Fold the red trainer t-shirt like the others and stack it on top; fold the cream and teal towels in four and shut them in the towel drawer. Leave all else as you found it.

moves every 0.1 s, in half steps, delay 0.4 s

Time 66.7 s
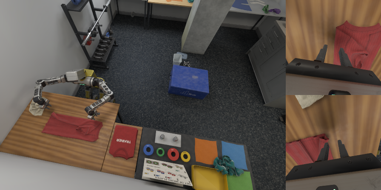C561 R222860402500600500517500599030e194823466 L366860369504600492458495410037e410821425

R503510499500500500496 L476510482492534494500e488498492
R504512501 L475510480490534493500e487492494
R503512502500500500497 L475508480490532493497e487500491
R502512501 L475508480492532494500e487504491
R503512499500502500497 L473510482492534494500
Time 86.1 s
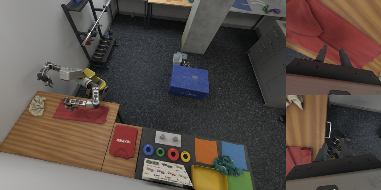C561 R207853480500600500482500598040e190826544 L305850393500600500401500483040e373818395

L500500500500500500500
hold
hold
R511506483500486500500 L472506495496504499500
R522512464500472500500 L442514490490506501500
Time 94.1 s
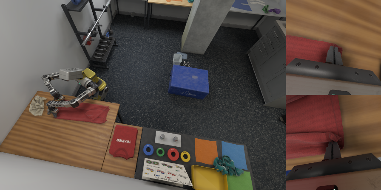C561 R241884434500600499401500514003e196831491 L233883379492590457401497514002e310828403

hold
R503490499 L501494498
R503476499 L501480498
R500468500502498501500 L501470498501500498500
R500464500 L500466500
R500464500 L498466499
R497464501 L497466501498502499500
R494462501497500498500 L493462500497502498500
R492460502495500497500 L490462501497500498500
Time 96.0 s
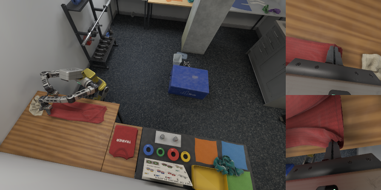C561 R236855435503600491401504513003e196820498 L228856379496588453401503514002e302817414

R494476501496500499500 L493476500
L498492499498500499500
hold
R500500500 L500500500
hold
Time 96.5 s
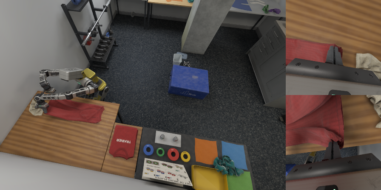C561 R233846436504599486401506513003e195816501 L225846380498587450401505514002e296814422

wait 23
R500494500 L500494500
R500482500e500480500 L500482500e499482502
R500466500e500464500 L499468502e500466500
R500456500e500456500 L499456502e500458500
R500450500e501454498 L500450500e497456505
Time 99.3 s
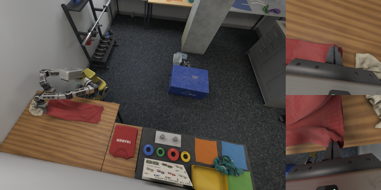C561 R233845436504599485401506513003e196816501 L226845380498587450401506514002e295814423

R500450500e501454498 L500450500e496456507
R502452501e501456498 L500452500e497456505
R500458500e500458500 L500458500e499458502
R500462500e500460500 L500462500e501460498
R500462500e500462500 L500462500e501460498
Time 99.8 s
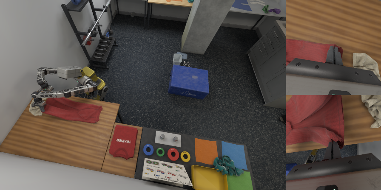C561 R233834436504599485401506513003e196807501 L226835380498587450401506514002e295806423

R500460500e500460500 L500460500e500460500
R500462500e500460500 L500460500e500460500
R500460500e500460500 L500460500e500460500
R500460500e500460500 L500460500e500460500
R500460500e500460500 L500460500e500460500
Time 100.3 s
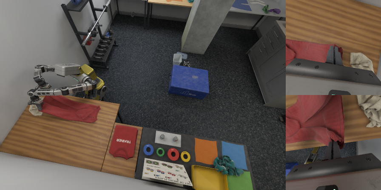C561 R234823436504599485401506513003e196796501 L226823380498587450401506514002e295794424

R500460500e500460500 L500460500e500460500
R500466500e499464502 L500466500e501462496
R500478500e496470502 L500478500e504468491
hold
R499498502
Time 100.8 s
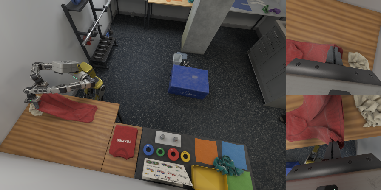C561 R234812436504599485401506513003e196785501 L226812380498587450401506514002e295783424

hold
L500496500
hold
hold
hold
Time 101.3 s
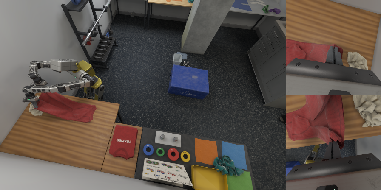C561 R233808436504599485401506513003e195779501 L225809380498587450401506514002e295777423

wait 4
R519500496499502497500 L518500498499502497500
R541500494497504493500 L538500494499502494500
R550500490497502491500 L549498492499502494500
R547500491497502491500 L548498494501502496500
R545500494497502491500 L545500497501502496500
R548500494497504491500 L547500495499502494500
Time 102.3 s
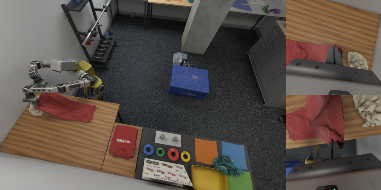C561 R235808436505599485401507514003e196779501 L227809380498586450401507515002e297776421

R548502494496504492500 L545500494500502493500
R546504492496502492500 L545502494500500493500
R546506492496502492500 L545506494499500494500
R546508492497500493500 L546508492501500496500
R544508491498500496500e513492480 L546508492503500495500
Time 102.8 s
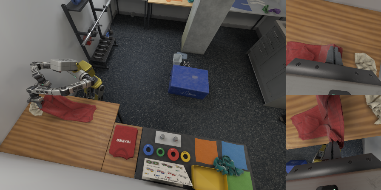C561 R249808433513597481403516517003e198779495 L241808378501586449402512517002e312772408

R544510491498500496500 L544510491502500494500
R546510492496500495500 L544512491502500494500
R544512491496500495500 L543512493502498494500
R544512491496500495500 L543512493502498494500
R543514493498500496500 L544514491
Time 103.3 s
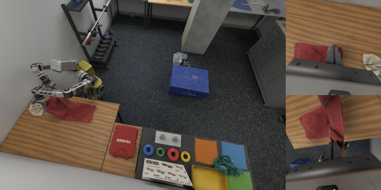C561 R260810431517596479404521517003e201778491 L252810376505586449403516517002e321771403

R543516493499500494500 L544516491503500495500
R543520493500500493500 L543518493504498493500
R541522494500500493500 L541522494506498492500
R541522494499500494500 L541524494504498493500
R541522494501500496500 L541522494504498493500
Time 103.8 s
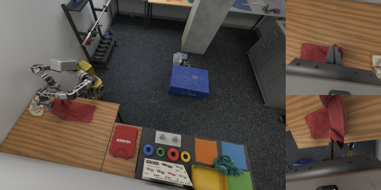C561 R273814429521595476405525516003e205778484 L264813374509586450403520517002e331772398

R541522494502500494500 L541522494504498493500e528500495
R539522492500500493500 L541522494504498493500e530492498
R539522492500498493500 L541522494504500493500e528496497
R541522494502498494500 L541524494504500493500
R541524494502500494500e521506480 L539524492504498493500
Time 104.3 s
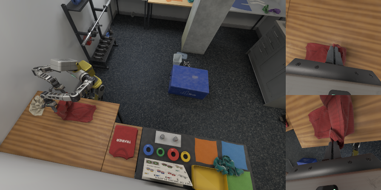C561 R284819427526594476406530516003e209780478 L275819372515587454405525516002e339775395

R538526494500500493500 L539526492506498492500
R535528495500498493500 L538528494504498491500
R536530493503498492500 L538532494503498492500
R536532493503498492500 L536532493504498493500
R538532494502498494500 L535532495504498493500
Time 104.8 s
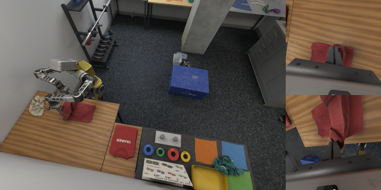C561 R296827425532592477408536516003e215784471 L287826370522588458406531516002e348776393

R537530496502500494500 L535532495503498492500
R535532495503500492500 L535532495503498492500
R536532493501498491500 L536530493504498493500
R536532493501498491500 L536532493506498492500
R535532495502498494500 L538534494504498491500
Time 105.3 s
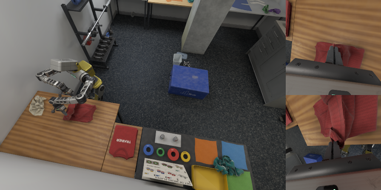C561 R306835423538590480410541515003e221790465 L297835368529588462408537516002e354780392

R535534495502498494500 L537536496503498492500
R538538494501498491500 L536536493503496492500
R538538494501498491500 L536538493503498492500
R536538493501498491500 L536540493501498491500
R536540493501500491500 L537540496501498491500
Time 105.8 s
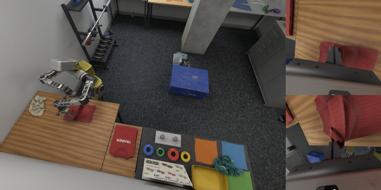C561 R315843422544588482413547515003e225795462 L306843367535587466411542516002e358783391

R535540495501500491500 L537540496504498491500
R535540495501498491500 L535538495504498491500e508512498
R535540495501498491500 L533540493503498492500e506510499
R532542495501498491500 L532542492502498494500e508516498
R531542494502498494500 L531544494502498494500e511528498
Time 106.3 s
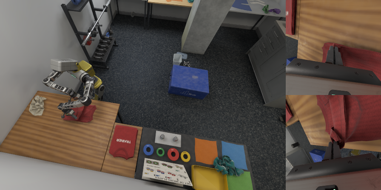C561 R325854420551585484416553515003e231804458 L316854365542585468414549515002e362788390

R528544495503498495500 L529544496502498494500
R528544495503498495500 L529544496502498494500
R529544496502496494500 L528544495501498496500
R527540496502496494500 L525542495501498496500
R516524498 L516526498
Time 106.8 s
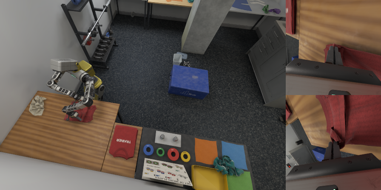C561 R334865418557581486420559514003e238814456 L325865363549583471417554515002e365793390

L506508499
R500500500
hold
hold
R503498499500500500512 L504496501500500500513
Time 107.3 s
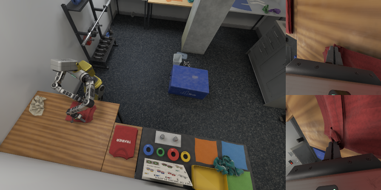C561 R341876417561579490423562513003e244822456 L332876362553581473419557514002e366798389

R508494498500500500525 L508494498500500500526
R511490498 L511490498
R511484498500500500508 L511484498500500500508
R509468497 L508466498
R506448499 L503448499
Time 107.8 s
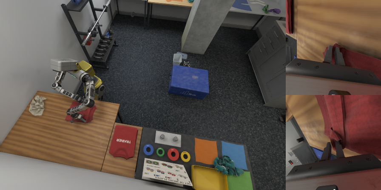C561 R341875417561579490422562513028e245822456 L333875362552581473419557514028e367798390

R493436503 L492438502
R475438505 L477438506
R453462505503500507500 L455460513501500503500
R435488504504500512500 L440488517502502508500
R427500504503500514500 L435502521501502510500
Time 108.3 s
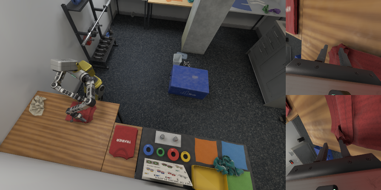C561 R343866417561579490422562513036e246818455 L334866362552581473419557514036e371795391

R426502506502500516500 L433502525499500512500
R426502506502500516500 L433502525501500513500
R427502504503500517500 L434502523501502513500
R427502504504500515500 L434502523499502512500e458494498
R432502505503500514500 L438500521499502512500
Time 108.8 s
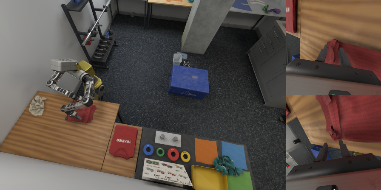C561 R326860418552585491417553515036e234810457 L319860367546584473415551515036e362792389

R456502504502500508500 L461500512
hold
hold
hold
R512518496499500494488 L512516496502498497488
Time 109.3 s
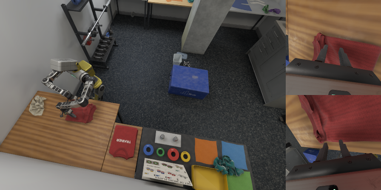C561 R309860419542590493411543516036e225806462 L303860372538588472411543516036e352791389

R524536492498500489476 L524534492504498493476
R530542491497500486500 L530544491506496492500
R530540491496500485488 L530542491503496492488
R529542493497500483500 L530540491503498492500
R527540492497500486500 L530540491503498492500
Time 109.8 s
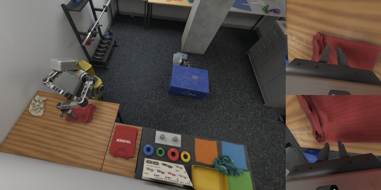C561 R311864419545589492413546516012e225809461 L305863372540588474412544516012e352793389

R526534493498500492500 L528536495
R523528494 L524528497
R522524496 L524526497
R525522495498500499500 L525524495
R532514495498500492500 L531516494
